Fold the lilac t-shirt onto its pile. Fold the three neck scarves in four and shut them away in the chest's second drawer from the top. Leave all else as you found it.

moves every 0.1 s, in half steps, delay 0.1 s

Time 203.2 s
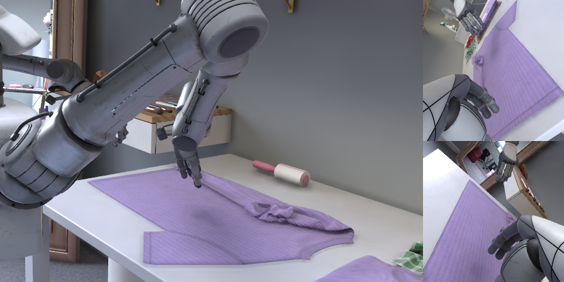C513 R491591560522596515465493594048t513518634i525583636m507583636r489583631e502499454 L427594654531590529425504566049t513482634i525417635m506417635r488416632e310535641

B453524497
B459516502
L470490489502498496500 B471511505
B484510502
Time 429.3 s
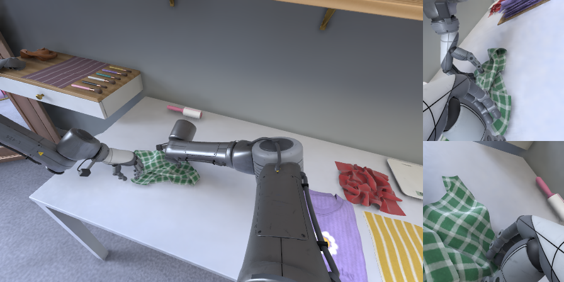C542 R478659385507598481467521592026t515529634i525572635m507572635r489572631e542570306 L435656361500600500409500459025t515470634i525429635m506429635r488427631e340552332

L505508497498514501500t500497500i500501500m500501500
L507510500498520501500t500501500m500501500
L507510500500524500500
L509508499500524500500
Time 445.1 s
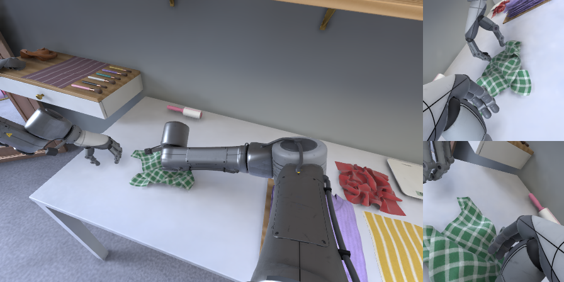C542 R472647373503599490466510593048t513519634i525583636m507583636r489583631e551567303 L411646372500600500407500462049t513482634i525417636m506417636r488416631e328537321

R474502460506500501500e481518504 L489500530500496500500
R466508466503498500500 L502506530
R462510471502498499500 L513508532500498500500
R460508472503500500500 L519510533
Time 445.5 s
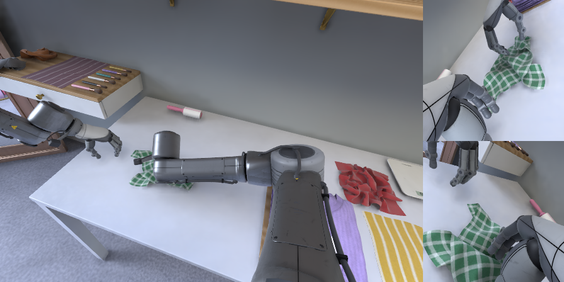C542 R464647365502600495465505594048t513519634i525583636m507583636r489583631e550572302 L410645381500600500408500460048t513481634i525417636m507417636r488416631e332535325

R460508472 L522510534500498500500
R460508472503500500500 L522508531
R460508472 L522508531500498500500
R460508472503498500500 L522508531498496501500
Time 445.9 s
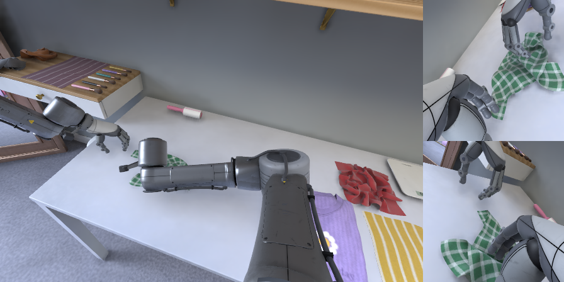C542 R456647361501600498466503594048t513519634i525583636m507583636r489583631e546575303 L414646389501600500409501459048t513481634i525417636m507417636r488416631e338536330

R459508473503498500500e464514508 L520510532
R461510473503500500500e464514508 L519510530501498502500
R469508478 L516508523
R477506482 L509508513500498500500
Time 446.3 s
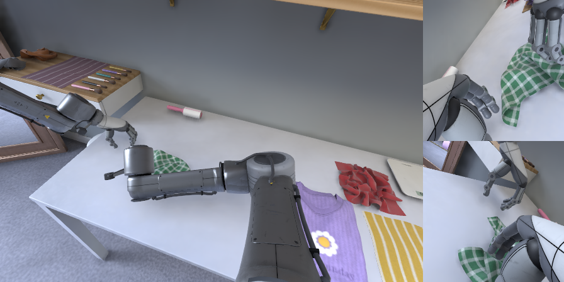C542 R448649357500600500466500594048t513519634i525583636m507583636r489583631e541579304 L420647398500600500409500458048t513481634i525417636m507417636r488416631e345536336

R489502488
hold
hold
L497506492
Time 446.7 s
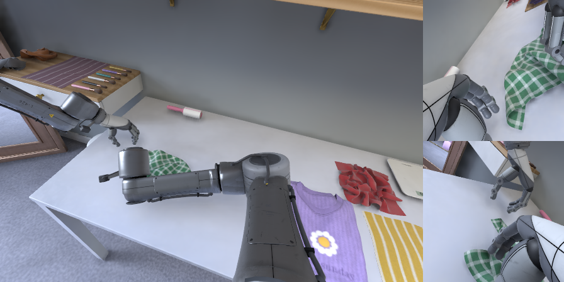C542 R446649356500600500466500594048t513519634i525583636m507583636r489583631e538580304 L421647399500600500410500457048t513481634i525417636m507417636r488416631e347537337

hold
hold
R500504493 L495506493
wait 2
R501504494t500501500i500499500m500499500 L497506492t500499500i500501500m500501500
R498506497t501504501i500496500m500496500r500496500 L501508492498496501500r500503500
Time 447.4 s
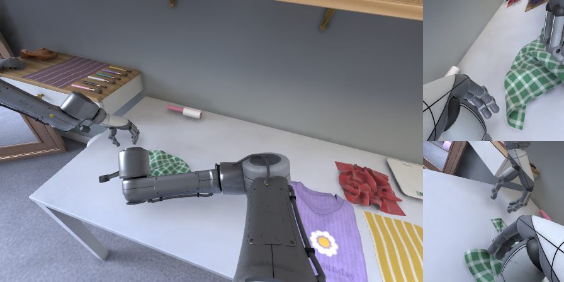C542 R446649355500600500465500594048t513519634i525583636m507583636r489583631e539580304 L421647400500600500410500457048t513481634i525417636m507417636r488416631e347537337

R496510501502500499500t501505501i500494500m500494500r500495500 L507512493500490500500t500493499i499504499m500502499
R492512503t501505500i500494500m500494500r500495500 L511516492500484500500t500499500i500502500m500502500r500501500
R492514506t500504499i500497499m500498499r500497500 L513520491499482498500t500496500i500503500m500502500r500501500
R490514507503498500500t501513498i499493499m500496499r500498500 L517520490499480498500t500502500i500500501
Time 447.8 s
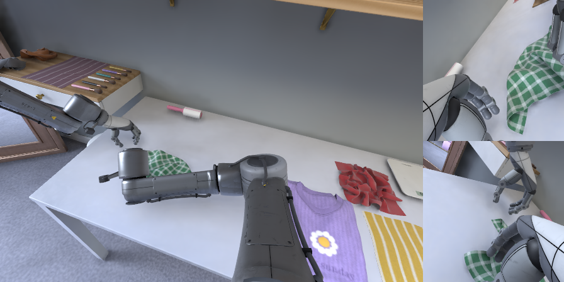C542 R445650357500600501466499594036t514524634i525577636m507577636r489578631e537581304 L423649400501600500414501450042t514478634i525420635m507419635r488419631e347539337

R491516509t500501500i500499500m500499500 L517520490500480500500t500501500
R490516507t500505499i500496500m500497500 L517520490500480500500i500499500
R490516507t499494501i500503501m500501501 L517520490502480499500
R492516503m500501500 L517520490502482499500
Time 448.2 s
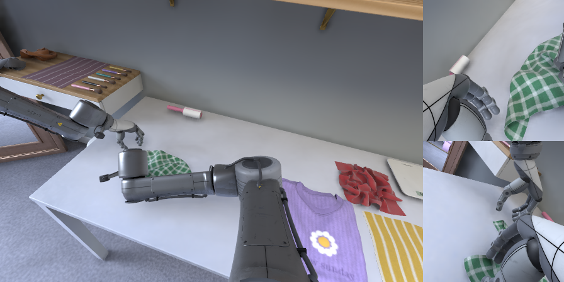C542 R443653360499600502465498594027t515530633i525573635m507574635r489577631e535583304 L427651400501600501422501437043t514478634i525420636m507420635r488419631e346545337

R496518501i500503500 L516522491500482500500
R498522497503500500500m500501500 L513524491500488500500
R499524496 L509528489500494500500
R500524493 L504532488
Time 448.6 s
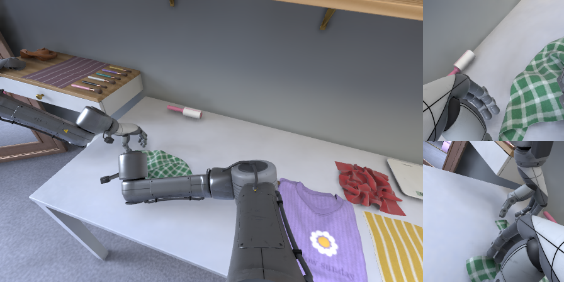C542 R442657361499600503465497594034t514525634i525576635m507576635r489577631e533586303 L431655400502600502429503429043t514478634i525420636m507420635r488419631e347551337

R500522493499500498500e484504502 L500534490
R501520494e485500503 L500530490
R499514496 L500522490
L500514490
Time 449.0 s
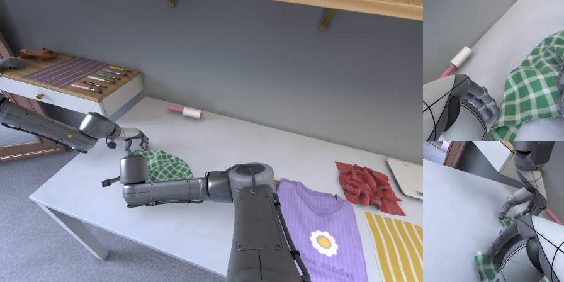C542 R442660361499600503465497594034t514525634i525576635m507576635r489577631e532588303 L431660399502600502430503429043t514479634i525420636m507420635r488420631e348557337

hold
hold
Rt500502500i500499500m500498500r500498500 L497510490t500498500i500502500m500502500r500501500
Rt501505500i500496500m500495500r500495500 L496510488t501495500i500506500m500505500r500505500
Rr500495500 L495510489m500505500
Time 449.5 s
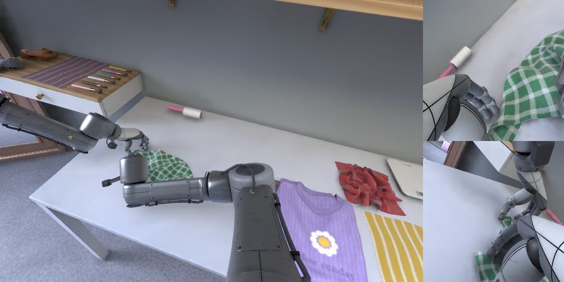C542 R442660361499600503465497594034t514525634i525576635m507575635r489576631e532588303 L432660399502600502430503429042t514478634i525420636m507420635r488420631e348557337

Rt501506500i500495500m500495500r500495500 Lt501496500i500506500m500505500r500505500
Rt501506500i500495500m500495500r500495500 L496510491t501496500i500506500m500505500r500505500
R499510496t501507500i500495500m500495500r500495500 L495510489t501496500i500506500m500505500r500505500
Rt501508499i500495500m500495500r500495500 Lt501495500i500506500m500505500r500505500
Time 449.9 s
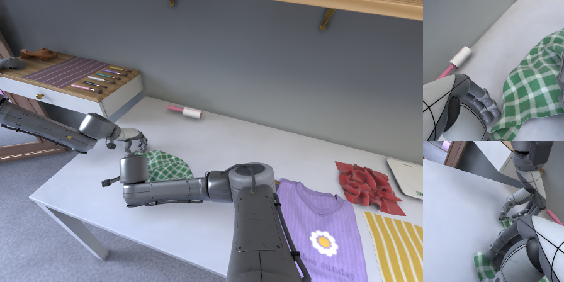C542 R442660361499600502465498594026t515527635i525570635m507569635r489569631e532588303 L431660399502600502430503429032t514475634i525428636m506427635r489426631e347557337

Rt502509499i500495500m500495500r500495500 L495510489t501495500i500506500m500505500r500505500
Rt502510499i500495500m500495500r500495500 Lt501495500i500506500m500505500r500505500
Ri500495500m500495500r500495500 L495510489t501495500i500507500m500505500r500505500
Rt501508499i500495500m500495500r500495500 Lt501495500i500507500m500505500r500505500
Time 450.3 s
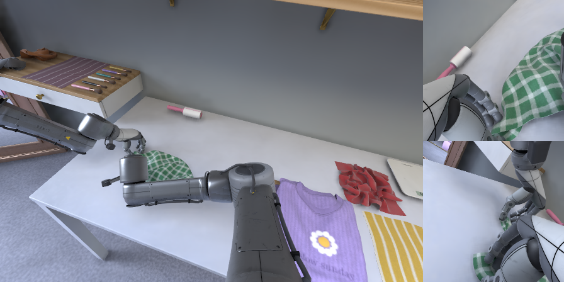C542 R442660361499600502465498594016t515531635i525563635m507562635r489563631e532588303 L431660398502600502430503429021t515471634i525435636m506433635r489433631e347558336

Rt501508499i500495500m500495500r500495500 L495510489t501494500i500507499m500505500r500505500
Rt501508499i500495500m500495500r500494500 Lt501494500i500508499m500505500r500505500
Rt501508500i500494500m500495500r500494500 L495510489t501494500i500507499m500505500r500505500
Rt501508500i500494499m500495500r500495500 Lt501493500i499506499m500505500r500505500
